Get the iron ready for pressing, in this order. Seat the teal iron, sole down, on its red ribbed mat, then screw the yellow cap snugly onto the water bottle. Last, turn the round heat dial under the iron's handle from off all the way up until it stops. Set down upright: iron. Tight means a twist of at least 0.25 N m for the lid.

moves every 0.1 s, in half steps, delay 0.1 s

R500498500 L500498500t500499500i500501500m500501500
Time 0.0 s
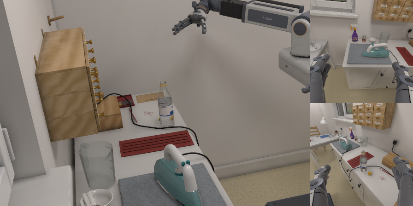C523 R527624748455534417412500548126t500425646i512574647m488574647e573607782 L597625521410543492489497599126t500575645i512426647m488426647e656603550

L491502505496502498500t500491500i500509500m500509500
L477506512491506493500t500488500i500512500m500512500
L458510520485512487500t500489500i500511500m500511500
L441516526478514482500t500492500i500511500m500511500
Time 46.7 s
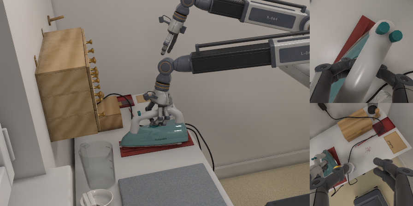C523 R497635716453588502527512596049t500466645i512533646m488533646e550588714 L477692650468594487444492582013t500514630i512495631m488473631e521632654

Lt500497500
Lt500497500
Lt500496500
hold
Lt500497500
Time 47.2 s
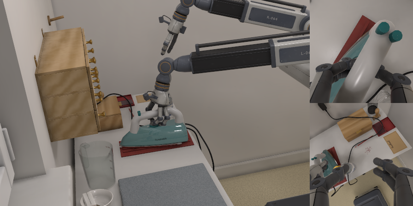C523 R497635716453588502527512596049t500466645i512533646m488533646e550588714 L477692650468594487444492582008t500509630i512496631m488473631e521632654

Lt500501500m500501500
Lt500500498i500502498m500503499
Lt500497497i500505497m500505498
Lt500495496i500506497m500506498
Lt500495497m500507498
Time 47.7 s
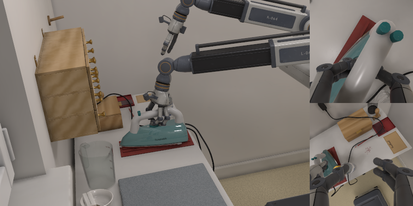C523 R497634716453588502527512596049t500466645i512533646m488533646e550588714 L477692650468594487444492582004t500507628i512498629m488474630e521632653

Li500504498
L502496502i500504498
Lt500496498i500505498
Lm500506498
Lt500498500i500503499m500504499
Lt500502501i500501500m500501500
hold
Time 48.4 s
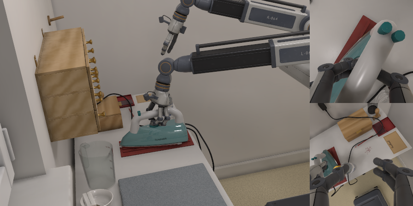C523 R497634716453588502527512596049t500466645i512533646m488533646e550588714 L477692650468594487444492582001t500505628i512498630m488475630e522632653

Li500500499
hold
Li500501500
hold
hold
hold
hold
Li500501499
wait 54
Lt500502500i500498500m500502499
Lt500511502i500487501m500499499
Lt500521502i500476501m500496500
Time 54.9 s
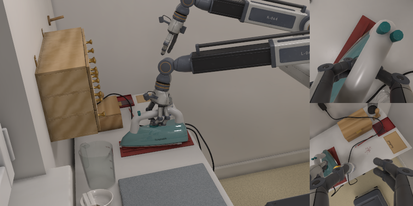C523 R497634716453588502527512596049t500466645i512533646m488533646e550588714 L477692650468594487444492582004t500507628i512498630m488474631e522632653

Lt500522502i500480500m500496500
Lt500516501i500482500
Lm500498500
Lt500502500i500494500
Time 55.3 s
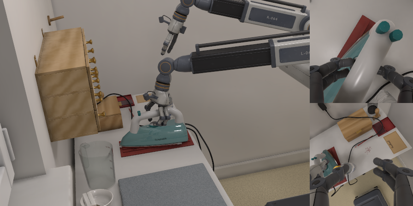C523 R497635716453588502527512596049t500466645i512533646m488533646e550588714 L477692650468594487444492582040t500530631i512475631m488471631e522632654

hold
L502496500500508498500t500499499
L500496500500520496500
L500496500500520498500
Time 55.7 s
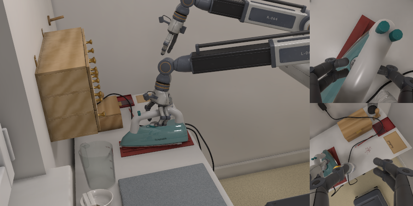C523 R497635716453588502527512596049t500466645i512533646m488533646e550588714 L477692650468594487446493584045t500532630i512470631m488470631e521631653

L502496498500510500500
L504496498500504500500
hold
hold
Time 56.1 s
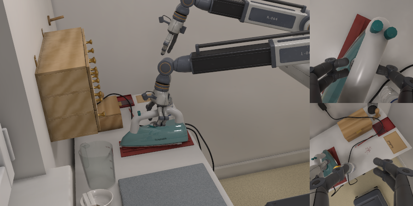C523 R497635716453588502527512596049t500466645i512533646m488533646e550588714 L477691650468594490454493589045t500532630i512470631m488470631e521631652

L502498500
L502502500
L502504500
L502496500
L502496500
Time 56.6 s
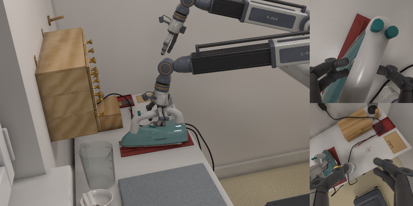C523 R497634716453588502527512596049t500466645i512533646m488533646e550588714 L477692650468594490454493589045t500532630i512470631m488470630e521632652

hold
hold
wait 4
Lt500494500i500504500m500504501
Lt500493500i500505500m500505501
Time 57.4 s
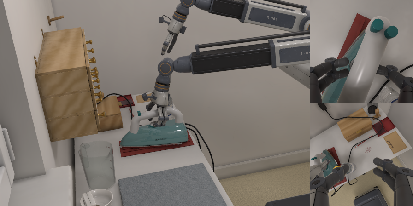C523 R497635716453588502527512596049t500466645i512533646m488533646e550588714 L477692650468594490454493589045t500532630i512470631m488470630e521632652

Li500505500m500505500
L502496500t500497500i500505500m500505500
Lt500498500i500505500m500501500
L500496500502498500500i500505500
